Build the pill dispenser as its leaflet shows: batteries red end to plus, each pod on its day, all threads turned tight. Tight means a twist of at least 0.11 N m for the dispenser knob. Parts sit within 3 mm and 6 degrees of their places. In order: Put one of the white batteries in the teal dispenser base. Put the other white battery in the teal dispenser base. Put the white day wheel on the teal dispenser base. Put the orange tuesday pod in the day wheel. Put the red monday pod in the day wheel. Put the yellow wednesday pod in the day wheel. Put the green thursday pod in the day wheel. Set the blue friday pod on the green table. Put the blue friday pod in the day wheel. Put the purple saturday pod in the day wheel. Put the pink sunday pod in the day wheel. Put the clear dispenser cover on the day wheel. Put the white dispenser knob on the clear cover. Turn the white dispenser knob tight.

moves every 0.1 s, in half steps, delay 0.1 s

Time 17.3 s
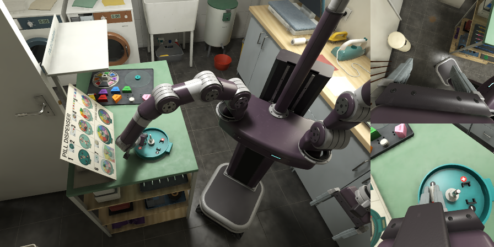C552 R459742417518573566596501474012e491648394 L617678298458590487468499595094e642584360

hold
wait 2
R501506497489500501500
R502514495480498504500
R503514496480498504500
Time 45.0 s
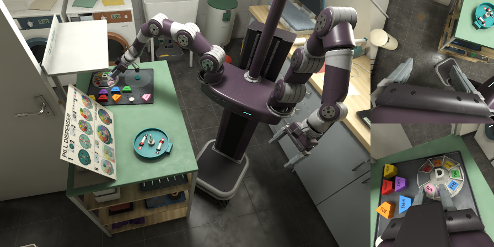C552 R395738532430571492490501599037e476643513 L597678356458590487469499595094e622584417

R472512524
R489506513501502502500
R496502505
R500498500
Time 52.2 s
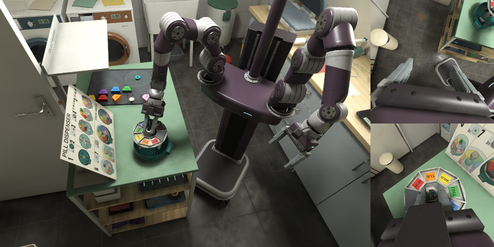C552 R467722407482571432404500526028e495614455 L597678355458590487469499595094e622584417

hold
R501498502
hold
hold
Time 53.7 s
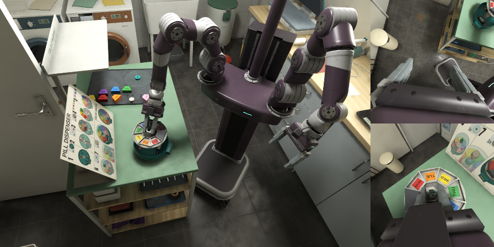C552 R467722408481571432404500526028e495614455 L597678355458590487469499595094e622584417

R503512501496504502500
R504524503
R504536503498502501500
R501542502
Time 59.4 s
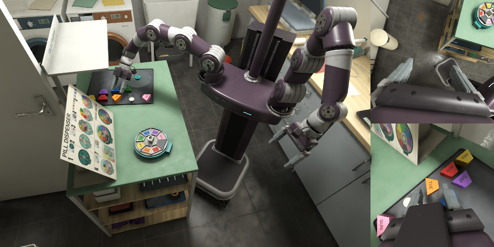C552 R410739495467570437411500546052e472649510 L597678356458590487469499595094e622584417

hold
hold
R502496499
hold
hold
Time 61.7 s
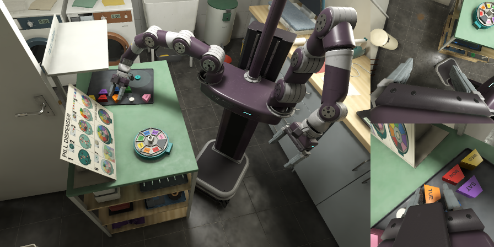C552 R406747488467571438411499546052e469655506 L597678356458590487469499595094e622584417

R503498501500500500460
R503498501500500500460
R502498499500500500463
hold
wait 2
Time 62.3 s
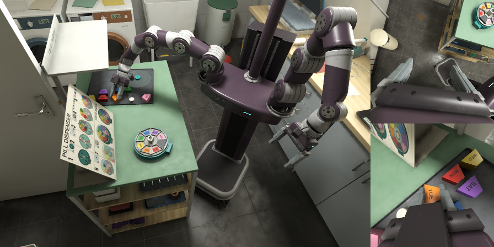C552 R406747488467571438411500546037e469655506 L597678356458590487469499595094e622584417

R503484501
R504470498500502500500
R510456485500508500500
R521452468500514500500
R532454450500522500500
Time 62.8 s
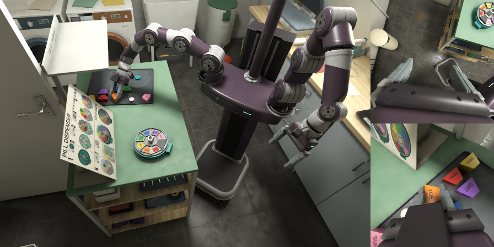C552 R406742487465571439413499548037e470649505 L596678356458590487469499595094e622584417

R540462437500530500500
R547468424499534498500
R552472421499536498500
R552476421497536499500
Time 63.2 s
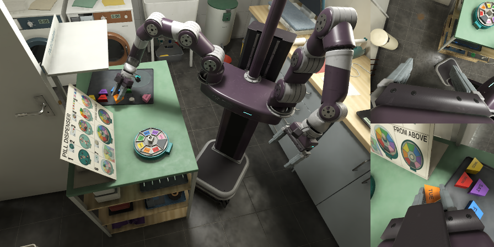C552 R415733472452571449427499568037e477629492 L597678355458590487469499595094e622584417

R553478418498536501500
R552478416500536500500
R555478417499538498500e557470409 Le502500499
R555478417499538498500e559474408
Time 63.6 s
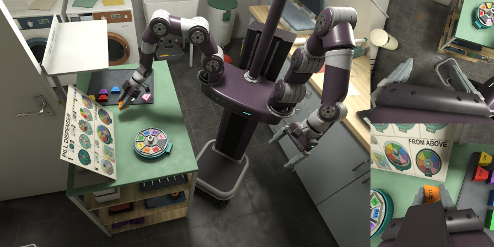C552 R425729457441571461444499583037e483623479 L597678356458590487469499595094e622584417

R555478417500538500500
R554478415500536500500
R554478415498536501500
R555478417497536499500
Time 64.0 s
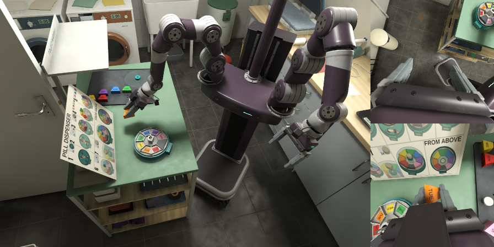C552 R436725439433571478469499595037e496618459 L597678355458590487469499595094e622584417

R555478417497536499500
R554480415500536500500
R554482415500536500500
R553488418499534498500
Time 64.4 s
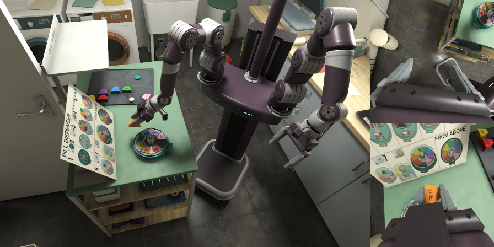C552 R447720421429571496494500600037e506615441 L597678355458590487469499595094e622584417

R550496422497534499500
R547510428498532501500
R543524437500528500500
R530544458499518498500
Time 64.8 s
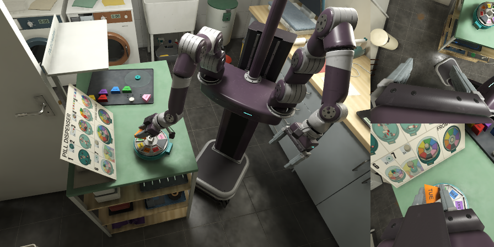C552 R458720404430571512518500598037e514618425 L597678355458590487469499595094e622584417

R515556478497510499500
R505550493
R501534502
R500516504
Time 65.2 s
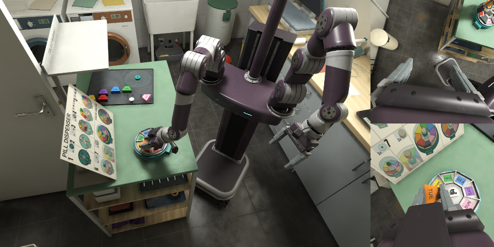C552 R462731397432571519527501596037e515629415 L597678355458590487469499595094e622584418

hold
R501500502
hold
hold
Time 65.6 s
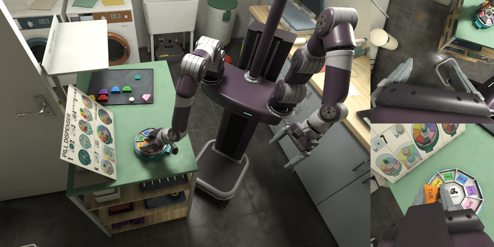C552 R462733397432571518527501596037e515629415 L597678355458590487469499595094e622584417

hold
hold
hold
R497498504
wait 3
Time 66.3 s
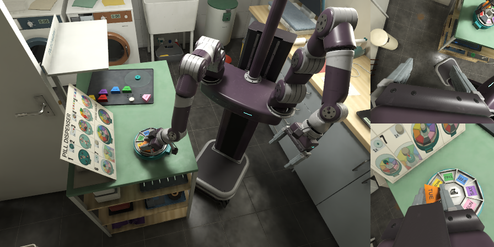C552 R462733397432571518527501596037e515630415 L597678355458590487469499595094e622584417

R502498504
hold
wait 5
R502504499502500499500
R502510499
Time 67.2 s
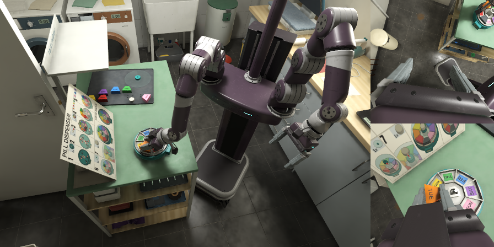C552 R462733397432571518527501596037e515630415 L597678355458590487469499595094e622584417

R502512499502500499500
R503510501
R501510502
R501512502
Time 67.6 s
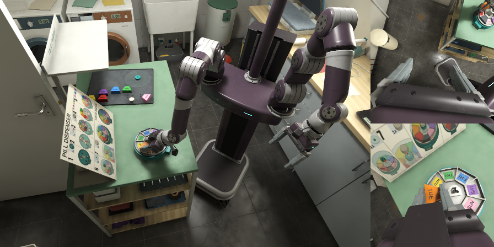C552 R462735397433571520527499596037e515632414 L597678355458590487469499595094e622584417

R501512502
R501510502
R501506502
hold
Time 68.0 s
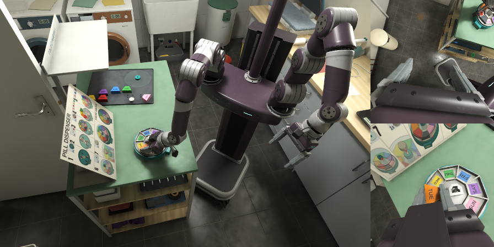C552 R462738397433571520527499596037e515634413 L597678355458590487469499595094e622584417

hold
R499500503500500500510
R499500503500500500507
hold
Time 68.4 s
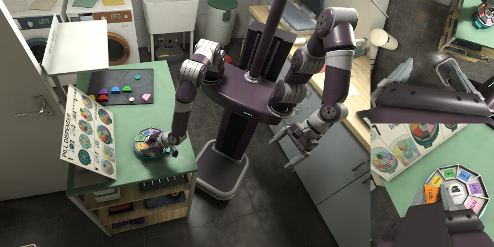C552 R462738397433571520527499596047e515634413 L597678355458590487469499595094e622584417

R501498502
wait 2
R501484502
R499468503
R498450505
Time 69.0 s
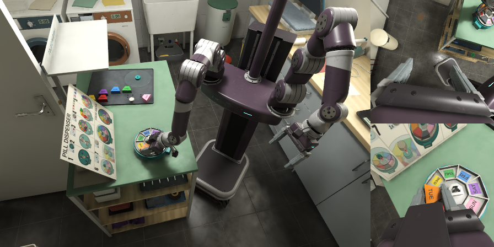C552 R462736397433571519527499596044e515632414 L597678355458590487469499595094e622584417

R492444514
R476456536500498500500
R458476560500496500500
R447492577500496500500
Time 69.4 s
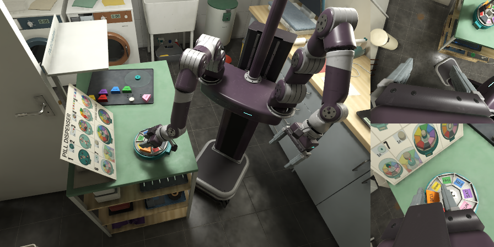C552 R460727400432571519526500597044e514625419 L597678355458590487469499595094e622584417

R443500582500496500500
R441504587501494502500
R437506589501494502500
R437508592500494500500
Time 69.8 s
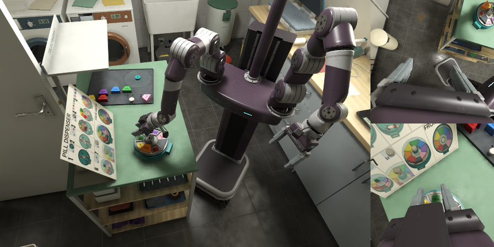C552 R447727419432571516522499598044e503622432 L597678355458590487469499595094e622584417

R435510593500494500500
R436510595501494502500
R435510593501492502500
R435510593501492502500
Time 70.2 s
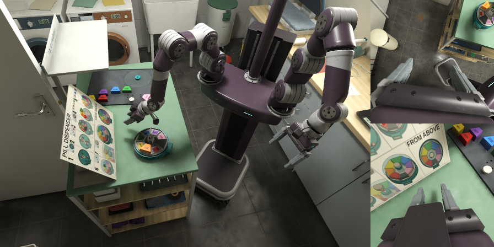C552 R435729436431571513518499598044e495623442 L597678355458590487469499595094e622584417

R435510593499492503500
R435510593499490503500
R437510592500488500500
R437508592500488500500
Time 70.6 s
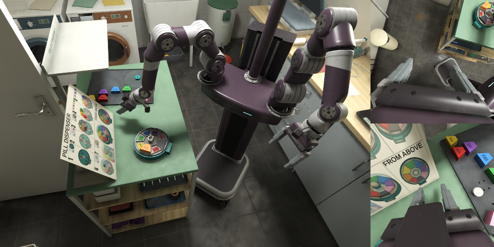C552 R421732455430571508511499599044e486626458 L597678355458590487469499595094e622584417

R437510592501488502500
R439510588501486502500
R441512583499486503500
R444514577499486503500
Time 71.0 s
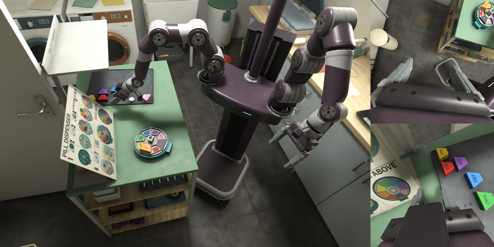C552 R408735474430571502501499600044e480631474 L597678355458590487469499595094e622584417

R452516570501488502500
R466516551500492500500
R481514531500494500500
R492508514
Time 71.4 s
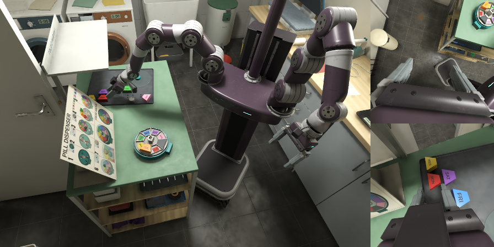C552 R397739489430571495492500600044e474639487 L596678356458590487469499595094e622584417

hold
hold
hold
hold
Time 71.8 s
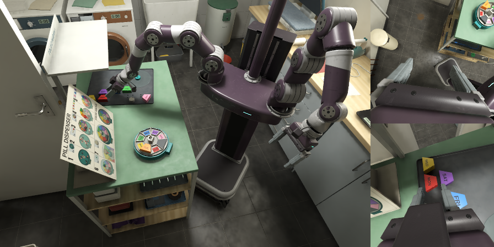C552 R397740490430571495492499600044e474640487 L597678355458590487469499595094e622584417

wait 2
R504496498
hold
R504498498
hold
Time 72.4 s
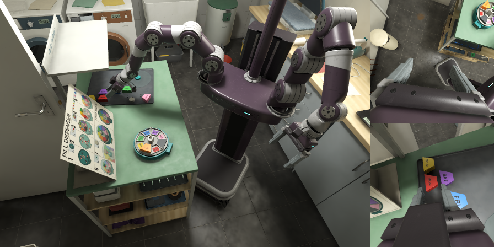C552 R397740490430571495492499600044e474640487 L597678356458590487469499595094e622584417

R502498499
hold
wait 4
R496500497
R490502494
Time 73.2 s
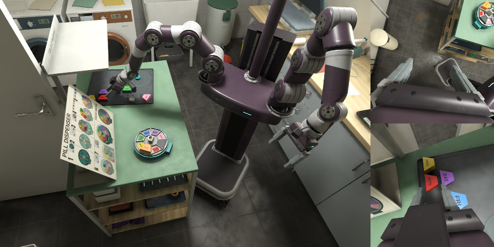C552 R397740490430571495492499600044e474640487 L597678356458590487469499595094e622584417

R482510492499500503500
R477516492
R485518494
R496512497
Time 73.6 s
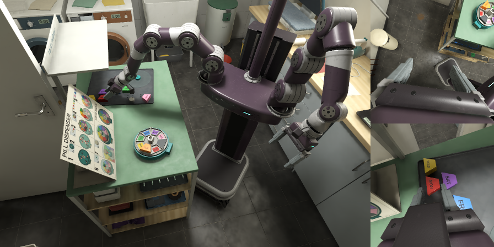C552 R392743488429570494492500600044e472645486 L597678355458590487469499595094e622584417

R503506501
R502502504
hold
R499498503
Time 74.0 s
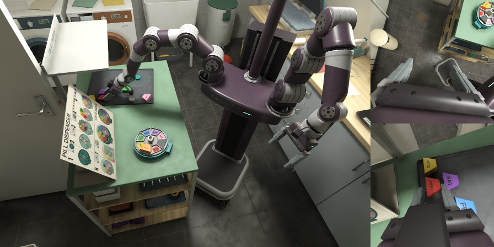C552 R392745488429570494492500600044e471646486 L597678355458590487469499595094e622584417

R498498501
R496500500
R490502499
R486502499
